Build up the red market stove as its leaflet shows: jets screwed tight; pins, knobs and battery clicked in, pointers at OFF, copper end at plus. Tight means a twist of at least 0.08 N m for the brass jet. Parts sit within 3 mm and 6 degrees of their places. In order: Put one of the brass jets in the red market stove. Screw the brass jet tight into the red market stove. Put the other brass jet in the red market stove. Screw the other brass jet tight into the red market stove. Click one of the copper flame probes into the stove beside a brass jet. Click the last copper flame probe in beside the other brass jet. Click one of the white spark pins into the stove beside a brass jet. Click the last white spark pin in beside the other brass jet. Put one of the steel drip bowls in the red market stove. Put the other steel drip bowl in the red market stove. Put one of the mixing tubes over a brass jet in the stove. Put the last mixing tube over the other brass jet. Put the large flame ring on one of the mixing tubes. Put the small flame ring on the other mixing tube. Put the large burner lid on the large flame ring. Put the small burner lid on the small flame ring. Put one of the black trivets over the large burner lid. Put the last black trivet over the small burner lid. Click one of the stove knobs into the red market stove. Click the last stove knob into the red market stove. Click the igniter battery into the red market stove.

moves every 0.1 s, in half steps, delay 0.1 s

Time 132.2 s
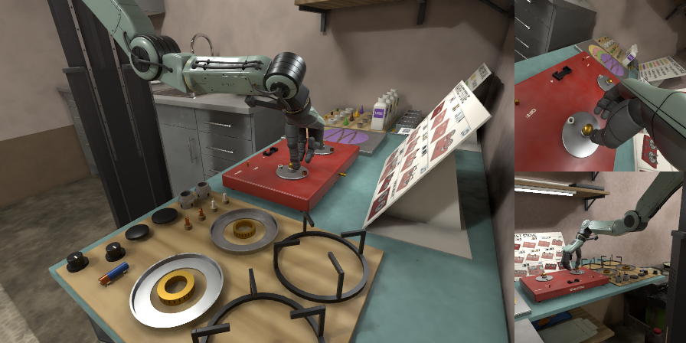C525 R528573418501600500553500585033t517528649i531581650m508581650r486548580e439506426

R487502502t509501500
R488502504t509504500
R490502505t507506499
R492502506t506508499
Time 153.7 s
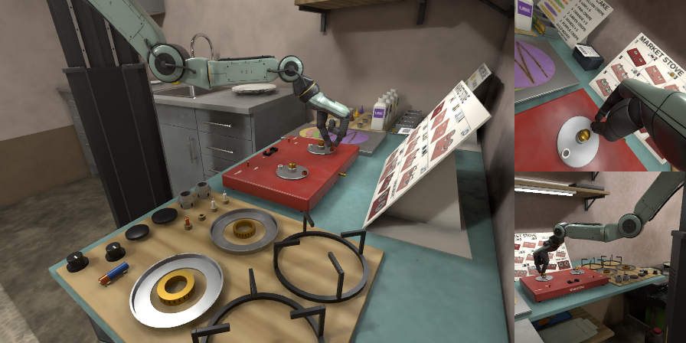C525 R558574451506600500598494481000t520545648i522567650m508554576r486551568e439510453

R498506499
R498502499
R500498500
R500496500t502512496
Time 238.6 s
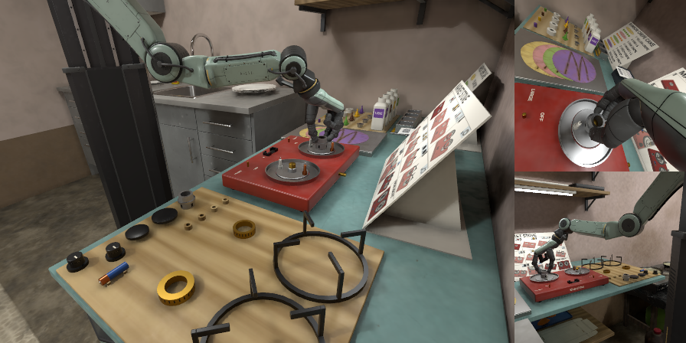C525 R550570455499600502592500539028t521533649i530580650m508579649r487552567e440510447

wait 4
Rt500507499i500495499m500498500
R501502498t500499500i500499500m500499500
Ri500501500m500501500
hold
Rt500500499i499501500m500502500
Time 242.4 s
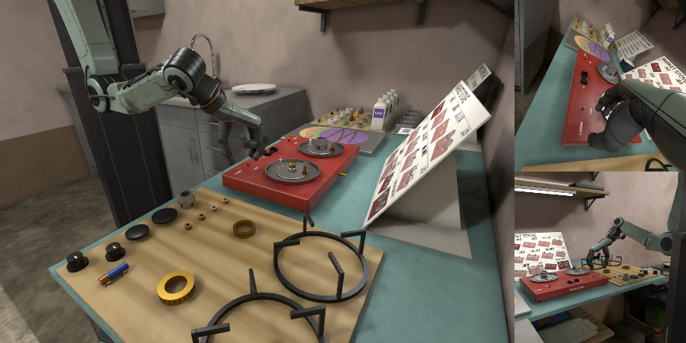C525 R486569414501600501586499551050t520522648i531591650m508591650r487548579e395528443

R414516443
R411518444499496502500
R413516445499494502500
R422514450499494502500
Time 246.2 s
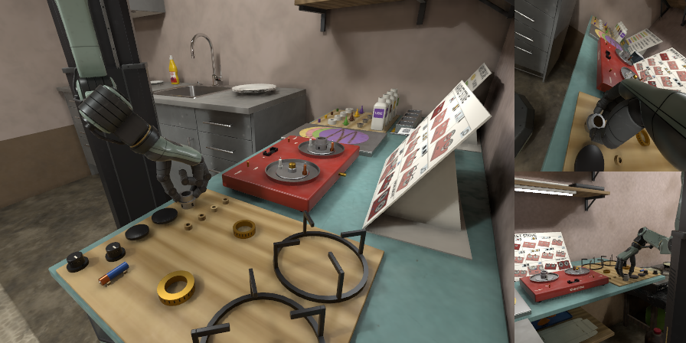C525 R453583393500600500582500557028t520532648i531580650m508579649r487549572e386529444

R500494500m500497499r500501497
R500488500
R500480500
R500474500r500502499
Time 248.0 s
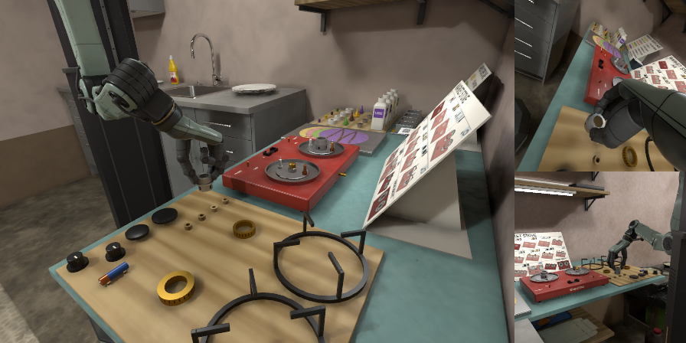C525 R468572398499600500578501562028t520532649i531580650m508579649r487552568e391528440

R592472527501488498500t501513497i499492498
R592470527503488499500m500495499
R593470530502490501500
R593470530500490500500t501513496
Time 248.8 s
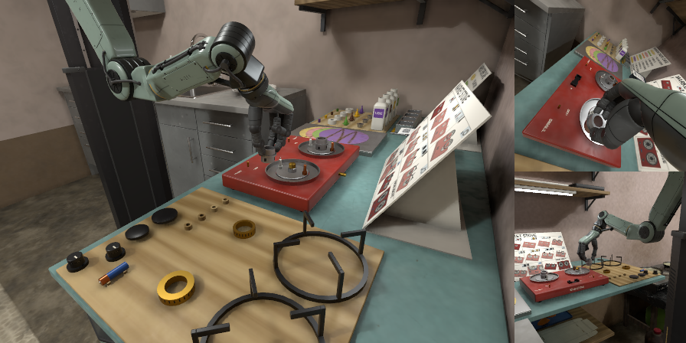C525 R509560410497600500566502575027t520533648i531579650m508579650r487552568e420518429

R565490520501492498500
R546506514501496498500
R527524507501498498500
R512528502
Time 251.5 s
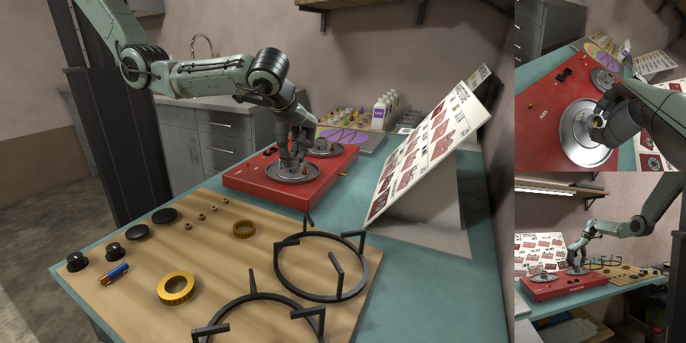C525 R522571415500600500562500578028t520532648i531579650m508579650r487552567e431511427

Rt500499500i500501500m500501500
hold
Rt500499500i500501500m500502500
Rt500499500i500502500
Rt500495500i500506500m500505500r500500501
Rt500494500i500507500m500507500r500498506
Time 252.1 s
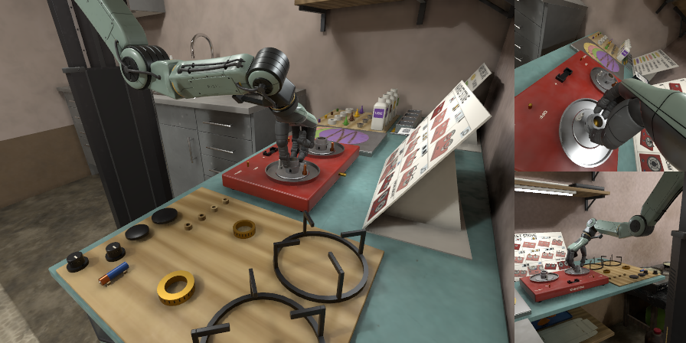C525 R522571415500600500562500578032t520530649i531582650m508581650r487552567e431511427

hold
Rt500498500r500499506
Rr500499506
Ri499500500r500499506
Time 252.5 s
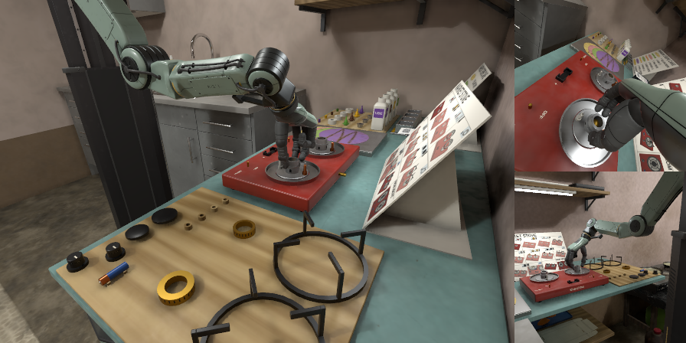C525 R522571415500600500562500578044t520524648i531588650m508587650r487550574e431511427

hold
Rr500499503
hold
hold
R500490500
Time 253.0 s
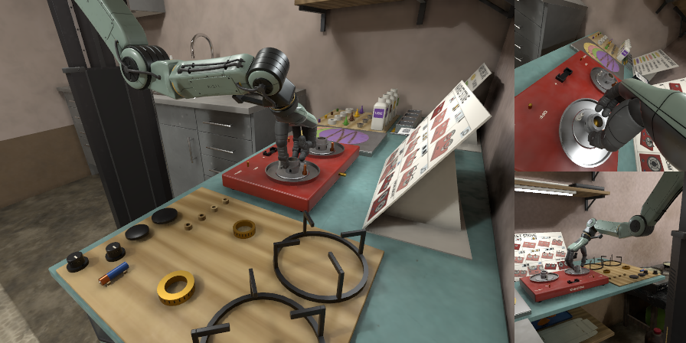C525 R522571415500600500562500578044t520524649i530588650m508588650r487548580e431511427

R498476499t500498500i500501500m500502500
R493464489500502500500t500495500i500505500m500505500
R485458476502506501500t500492500i500508500m500509500
R469472454502510501500t500489500i500510500m500510500
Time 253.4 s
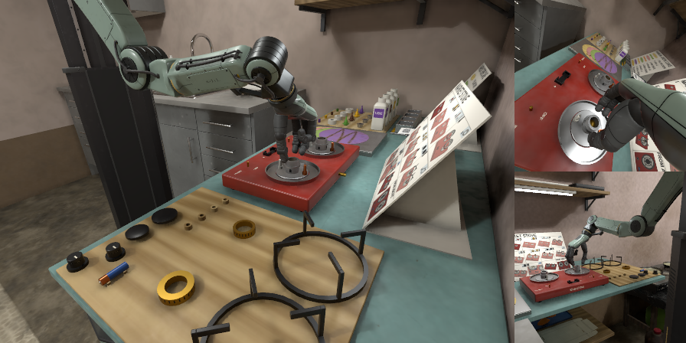C525 R521565413500600500563499578050t520522649i530591650m508591650r487548580e431511427

R455492434500514500500t500489500i500510500m500510500
R447504421499518502500m500507500
R445508414499520502500
R444514411500520500500
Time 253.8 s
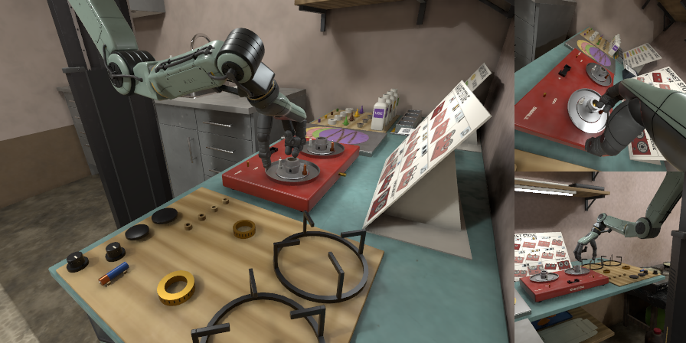C525 R512563398500600501572499570072t520510649i530602650m508602650r487548580e424514423

R443518413500520500500
R445518414499520502500
R443520413499520502500
R443520413497520501500
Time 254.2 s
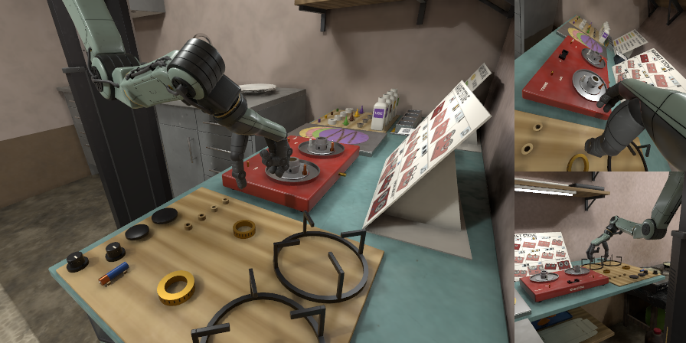C525 R499567379500600501582499558074t520510649i530602650m508603650r487548580e417515418

R444518415497520501500
R445518414497520501500
R445518414497520501500
R445518414499520502500
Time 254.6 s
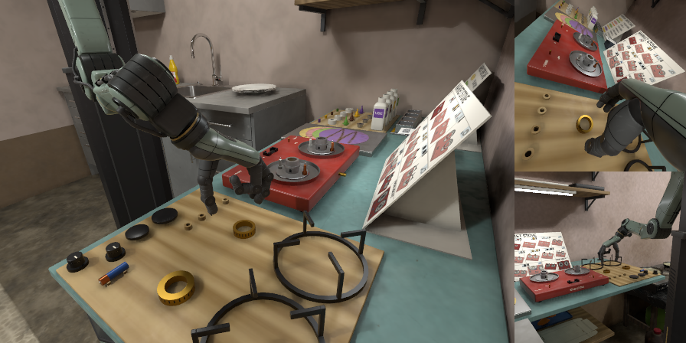C525 R487571360500600501589500545074t520510649i530602650m508603650r487548580e411514411

R445518414500520500500
R443520413498520499500
R444518415497518501500
R450516424497516501500
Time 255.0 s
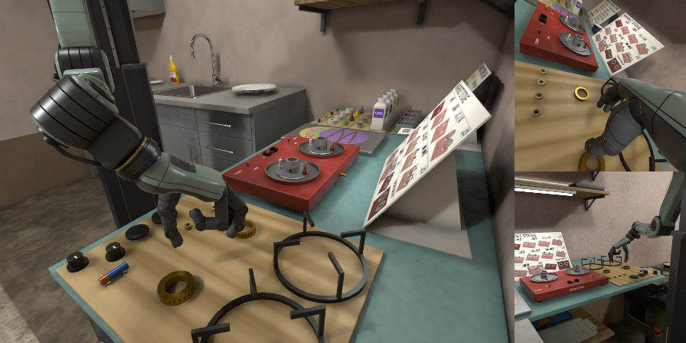C525 R474575341500600501595499530074t520510649i530602650m508603650r487548580e407511403

R459512435497516501500
R471510454497512501500
R484506473
R491500489498502499500
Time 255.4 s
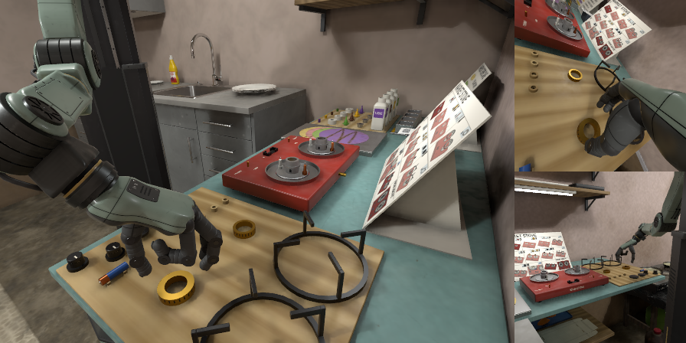C525 R466578328500600500598500521074t520510649i530602650m508603650r487548580e404507395

R497500497500502500500
hold
R502500501
hold
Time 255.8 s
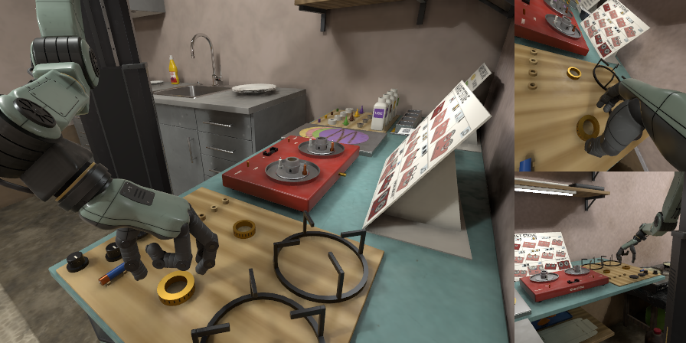C525 R465578327500600500598500520074t520510649i530602650m508603650r487548580e404506394

hold
hold
R500512500
R500526500
R502538501
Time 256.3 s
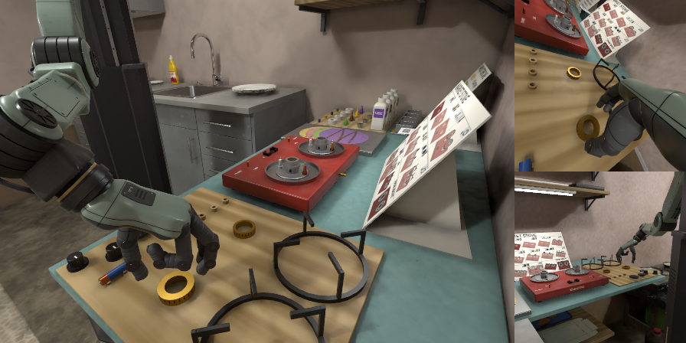C525 R465579327500600500598500520074t520510649i530602650m508603650r487548580e404506394

R502542501
R500530500498500499500
R500516500
hold
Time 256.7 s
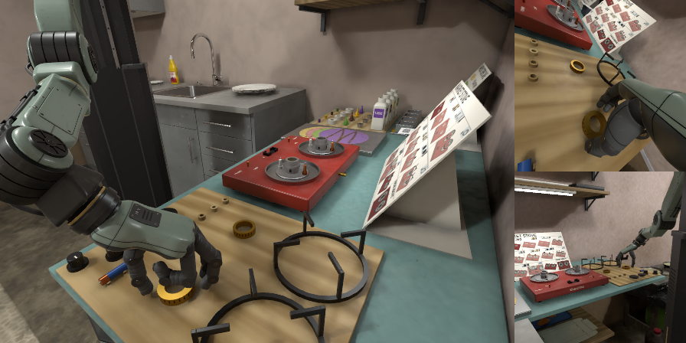C525 R466587327500600500598500520074t520510649i530602650m508603650r487548580e405504392

R500502500
Rt500504500m500498500
R500500500t500507500i500496500m500495500
Rt500510500i500493500m500491500
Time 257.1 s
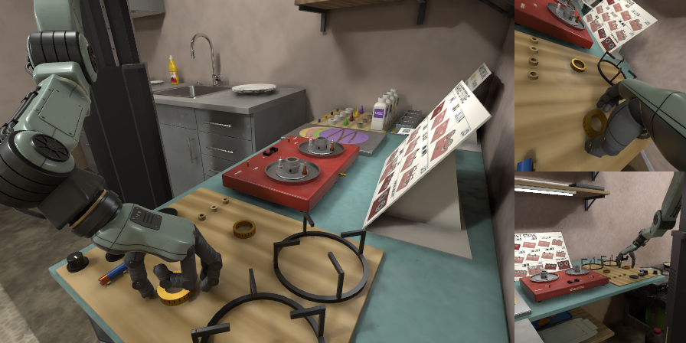C525 R466588327500600500598500520073t520510649i530602650m508603650r487548580e405504391

Rt500511500i500490500m500489500
Rt500511500i500489500m500489500
Rt500497500i500489500m500489500
Rt500500499i500499499m500499499
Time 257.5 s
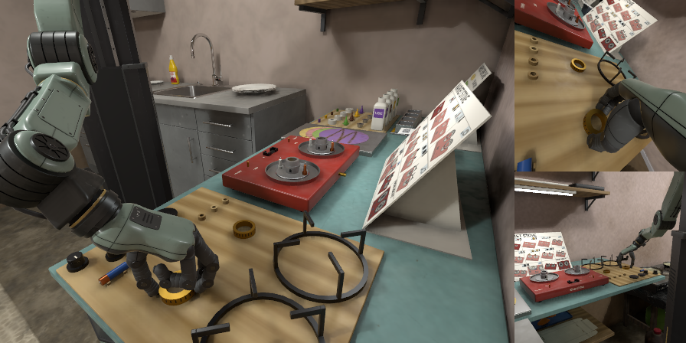C525 R466588327500600500598500520054t520520649i531593650m508592650r487548580e405504392

Rt500508499i500498499m500498499r500501498
Rt501518498i500498499m500499498r500500496
Rt501518498i499495499m500495498
Rt501517498i499492499m500492498r500500496
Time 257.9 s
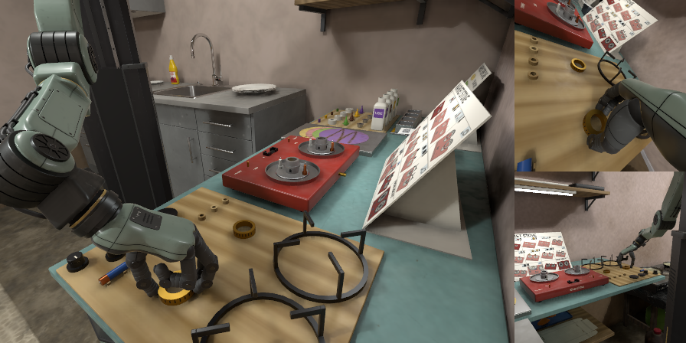C525 R466588327500600500598500520053t519519648i531592650m508591650r487549578e405504392

Ri499491499r500500497
R500494500r500500497
R500488500r500500497
R500478500
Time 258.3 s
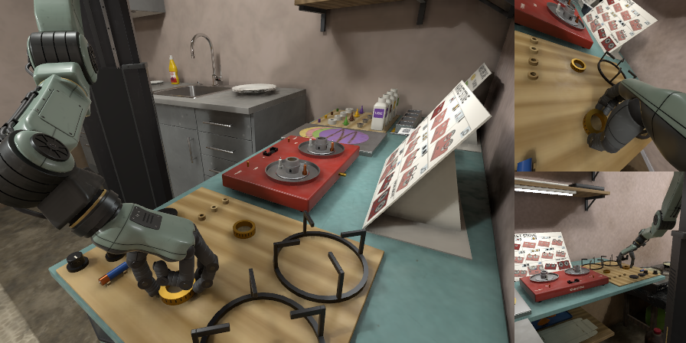C525 R466588327500600500598500520052t519520649i531592650m508591650r487548574e405504392

R500472500t502516498r500501497
R500472500
R500480500r500501497
R500490500
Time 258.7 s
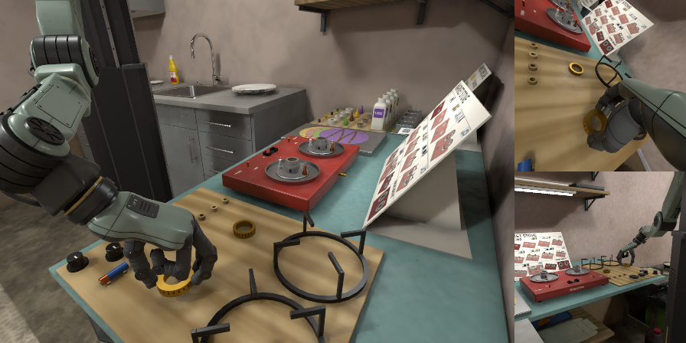C525 R466583327500600500598500520052t520520649i531592650m508591650r487549571e404506394

hold
Rr499502499
hold
hold
R506496508500502500500
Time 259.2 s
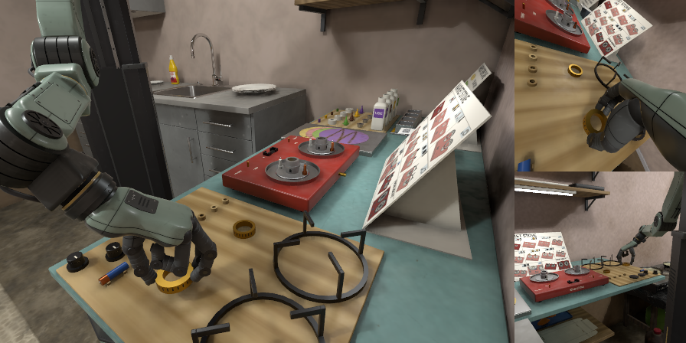C525 R466582327500600500598500520052t520520649i531592650m508591650r486552568e404506394

R513494519500506500500
R523490537500510500500
R533484551500516500500
R544480568500520500500
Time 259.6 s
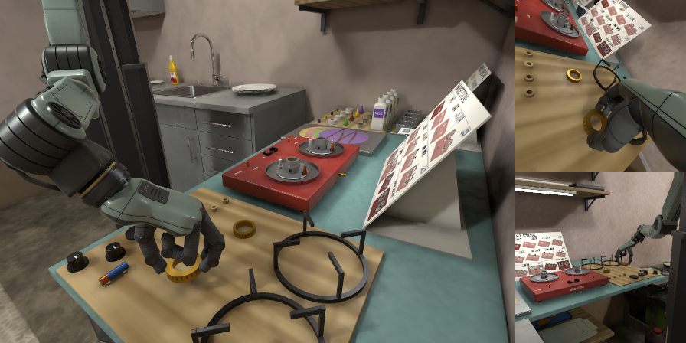C525 R469580333500600500599500514052t520520649i531592650m508591650r486552568e404510399

R551478579500524500500
R553478586500526500500
R557478587500528500500
R558476590500528500500
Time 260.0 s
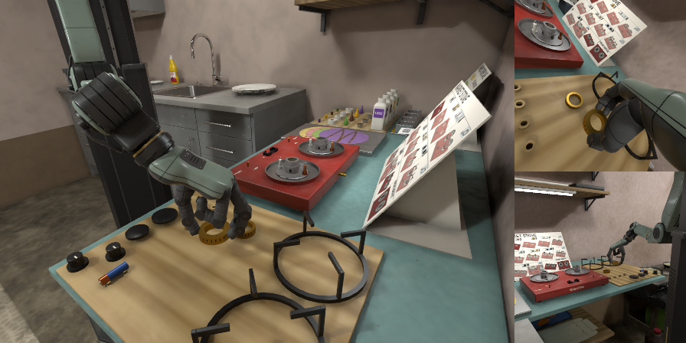C525 R481575350499600500600501495052t520520649i531592650m508591650r486552568e403519416

R558476590501528498500
R556476589503526499500
R557476587502526501500
R559476588500528500500
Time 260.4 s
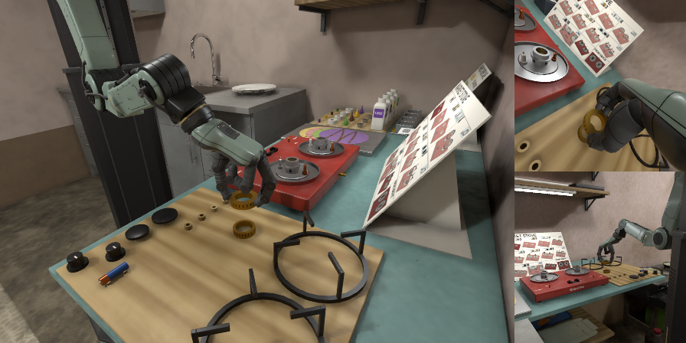C525 R494570370499600500597501474052t520520649i531592650m508591650r486552568e402524431

R558476590501528498500
R556476589501526498500
R556476589503526499500
R558478590502528501500
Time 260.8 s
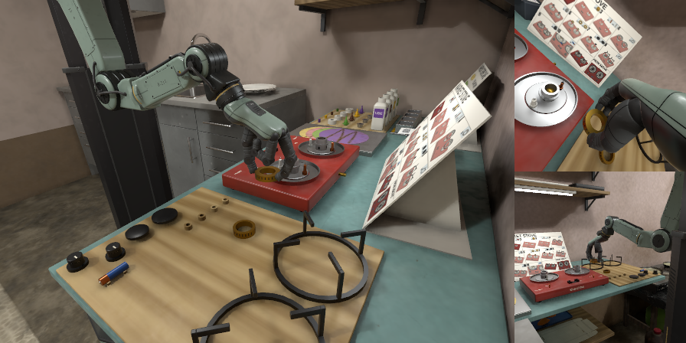C525 R506565390499600500589501455052t520520649i531592650m508591650r486552568e404525439

R559480588500528500500
R560486590501526498500
R560490590501526498500
R558492590502528501500
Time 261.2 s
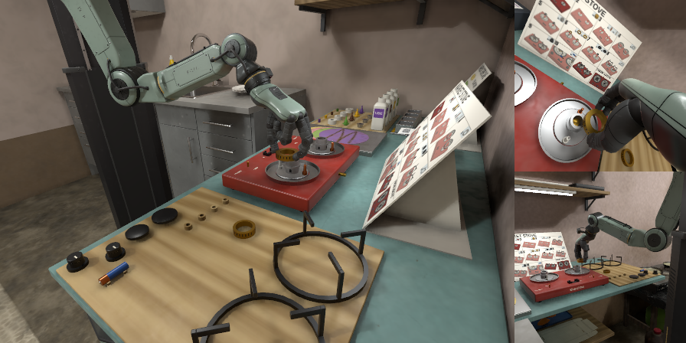C525 R520562409500600501578500437052t520520649i531592650m508591650r486552568e411524445

R558492590502528501500
R558492592500528500500
R559492592500528500500
R560492590501528498500
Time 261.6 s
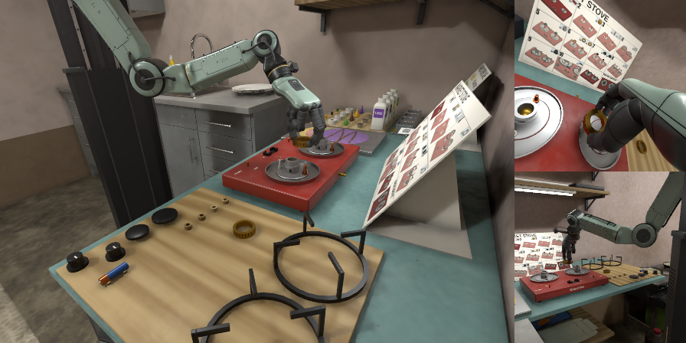C525 R532561429500600501562501421052t520520649i531592650m508591650r486552568e424519452

R558492590501528498500
R553494586502526501500
R550494576502522501500
R538506557500518500500
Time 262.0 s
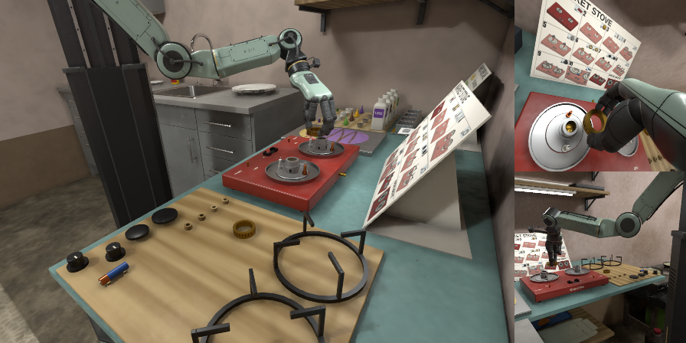C525 R545560448500600501544501410052t520520649i531592650m508591650r486552568e440509461

R524520540501512498500
R512526521501506498500
R504522508
R500512500
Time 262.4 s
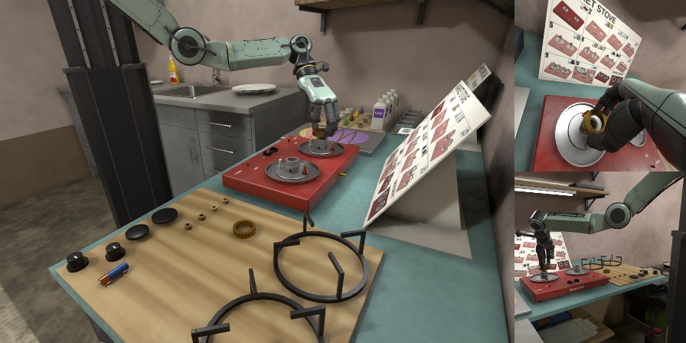C525 R550564456500600501537501407052t520520649i531592650m508591650r486552568e450500467

hold
hold
hold
hold
R500502500
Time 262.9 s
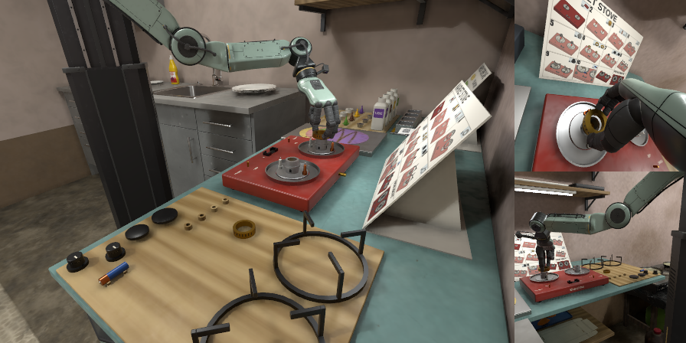C525 R550565456501600501537501407052t520520649i531592650m508591650r486552568e450500467

R500506500
R500506500
R500506500
R500504500
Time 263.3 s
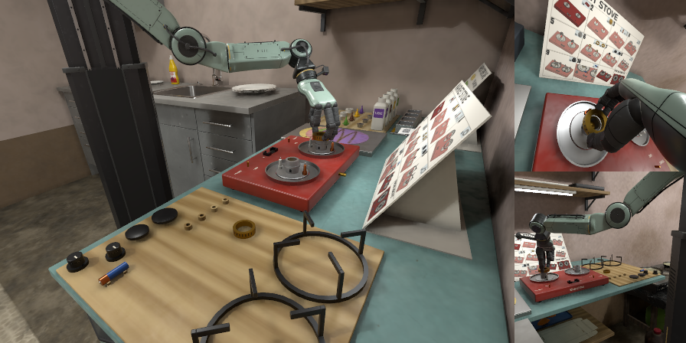C525 R550567456501600501537501407052t520520649i531592650m508591650r486552568e450500467

R498504499
hold
hold
R500498500
